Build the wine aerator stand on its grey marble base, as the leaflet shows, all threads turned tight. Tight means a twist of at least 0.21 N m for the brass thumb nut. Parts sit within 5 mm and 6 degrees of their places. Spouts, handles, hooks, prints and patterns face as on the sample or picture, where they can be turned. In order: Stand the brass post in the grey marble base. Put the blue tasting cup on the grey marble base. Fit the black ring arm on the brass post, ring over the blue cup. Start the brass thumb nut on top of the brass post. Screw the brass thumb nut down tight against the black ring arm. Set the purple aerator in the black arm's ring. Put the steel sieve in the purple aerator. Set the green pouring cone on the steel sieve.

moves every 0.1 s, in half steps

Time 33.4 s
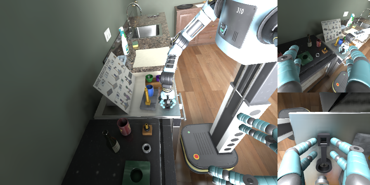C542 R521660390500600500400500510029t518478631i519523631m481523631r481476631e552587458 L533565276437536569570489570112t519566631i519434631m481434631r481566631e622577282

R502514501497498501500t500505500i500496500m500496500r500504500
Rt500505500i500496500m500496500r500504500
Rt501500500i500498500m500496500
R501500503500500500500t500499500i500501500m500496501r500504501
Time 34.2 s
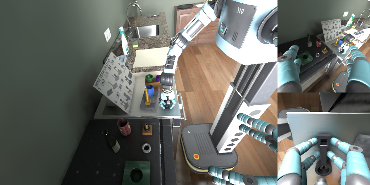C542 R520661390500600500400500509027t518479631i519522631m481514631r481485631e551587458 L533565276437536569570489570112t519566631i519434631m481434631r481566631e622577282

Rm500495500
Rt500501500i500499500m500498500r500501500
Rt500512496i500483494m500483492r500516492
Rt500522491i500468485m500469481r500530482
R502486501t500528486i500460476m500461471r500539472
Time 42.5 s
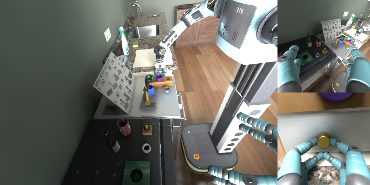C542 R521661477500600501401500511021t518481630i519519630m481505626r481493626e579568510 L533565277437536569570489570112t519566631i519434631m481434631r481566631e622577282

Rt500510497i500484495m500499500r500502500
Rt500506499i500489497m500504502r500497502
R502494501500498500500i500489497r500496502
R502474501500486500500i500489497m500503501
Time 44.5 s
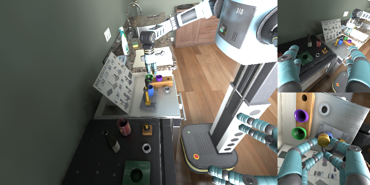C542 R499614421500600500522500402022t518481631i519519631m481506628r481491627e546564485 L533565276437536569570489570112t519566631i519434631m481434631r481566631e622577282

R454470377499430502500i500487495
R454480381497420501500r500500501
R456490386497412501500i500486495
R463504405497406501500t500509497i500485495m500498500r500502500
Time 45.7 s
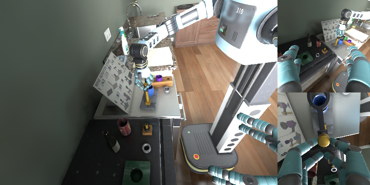C542 R488616392500600500595499468022t518481631i519520631m481507628r481491628e534559453 L533565276437536569570489570112t519566631i519434631m481434631r481566631e622577282

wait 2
Rt500507498i500488496m500501500r500499500
Ri500489496
R503498504t500506498m500502501r500498500
hold
Rt500507498i500488496m500500501r500500499
Rt500508497i500487495m500498499r500502499
Rt500509497i500486495m500497499r500503499
hold
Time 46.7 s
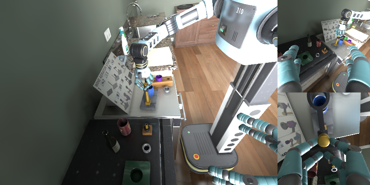C542 R488616392500600499595500467022t518481631i519519631m481507628r481491628e534559454 L533565276437536569570489570112t519566631i519434631m481434631r481566631e622577282

Ri500485495m500498499
R501500503
R501502503
R501506503499500502500
R501510503
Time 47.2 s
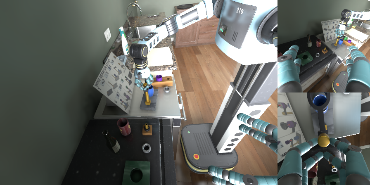C542 R488617392500600499595500467022t518481631i519519631m481506627r481492628e534559454 L533565276437536569570489570112t519566631i519434631m481434631r481566631e622577282

R501512503
R501514503
R503512504
hold
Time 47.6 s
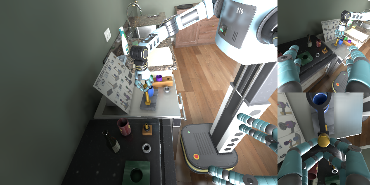C542 R487619392500600499595500467022t518481631i519519631m481506627r481492628e534560454 L533565276437536569570489570112t519566631i519434631m481434631r481566631e622577282

hold
R497502505500530500500
R492500507500564500500
R487500514500600500500e500502496
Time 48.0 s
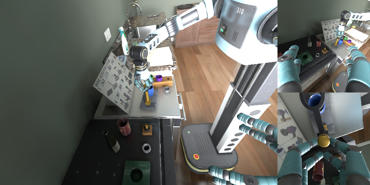C542 R487619393500600499585500448022t518481631i519519631m481506627r481492628e534561453 L533565276437536569570489570112t519566631i519434631m481434631r481566631e622577282

R485500517500624500500
R487500523499636502500
R492500525499640502500
R498500528499642502500
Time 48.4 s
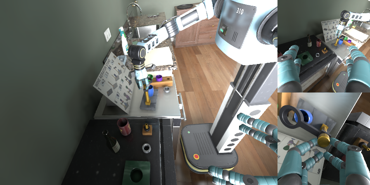C542 R484619396499600500522500402022t518481631i519519631m481506627r481492628e535562454 L533565276437536569570489570112t519566631i519434631m481434631r481566631e622577282

R502500528500642500500
R507500528500642500500
R512500526500642500500e508518515
R517500521500644500500e510518516
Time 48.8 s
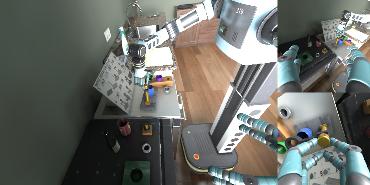C542 R485619400499600500450500413022t518481631i519519631m481506627r481492628e536566457 L533565276437536569570489570112t519566631i519434631m481434631r481566631e622577282

R520500518500644500500
R524500514500642500500
R526500510500642500500
R527500504500642500500
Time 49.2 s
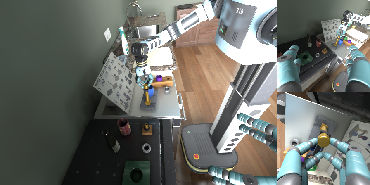C542 R489619402500600500400500491022t518481631i519519631m481506627r481492628e539570459 L533565276437536569570489570112t519566631i519434631m481434631r481566631e622577282

R527500499500642500500
R526500492500642500500
R525500490500644500500e517528482
R521500483500644500500e516526475
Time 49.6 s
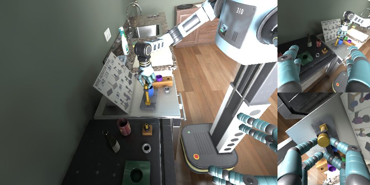C542 R493619401500600500427500569022t518481631i519519631m481506627r481492628e542576458 L533565276437536569570489570112t519566631i519434631m481434631r481566631e622577282

R517498482500642500500e516524470
R513498477500642500500e516524461
R508498477500640500500e516522457
R503500479500626500500e513518458
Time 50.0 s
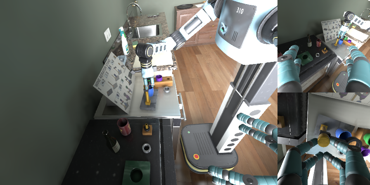C542 R494619397501600500503500600022t518481631i519519631m481506627r481492628e545581452 L533565276437536569570489570112t519566631i519434631m481434631r481566631e622577282

R500500482500604500500t500506499i499489497e511512463
R501500489500568500500t500502500i500496499m500499500r500501500
Rt500499500i500501500m500501500r500499500
R502500501t500497500i500503500m500503500r500497500
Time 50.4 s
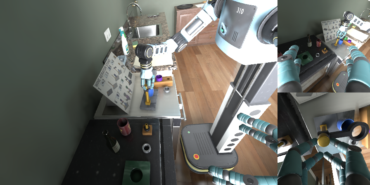C542 R494619395501600500540500592025t518479631i519520631m481507627r481491628e547582447 L533565276437536569570489570112t519566631i519434631m481434631r481566631e622577282

Rt500495499i500505499m500506500r500494500
Rt500494500i500506500m500513502r500489502
Rt500497500i500503500m500514503r500488503
Rt501500500i500501500m500512503r500490503
